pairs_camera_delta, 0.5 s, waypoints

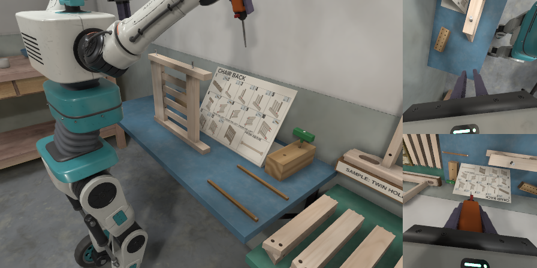R 130 -388 789, 38 70 60, -58 -32 75, 42. L -334 -469 1145, 3 86 51, -44 47 -77, 20. Base. Camera 563, 1 -87 -49

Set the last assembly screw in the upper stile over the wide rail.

R: position x=+0 y=+0 z=-2 rotation rx=+0.2 ry=+0.0 rz=-0.1 grip=-10 | L: position x=+0 y=+0 z=-1 rotation rx=+0.0 ry=+0.0 rz=+0.1 | base forward=+0 left=+0 turn_left=+8.8
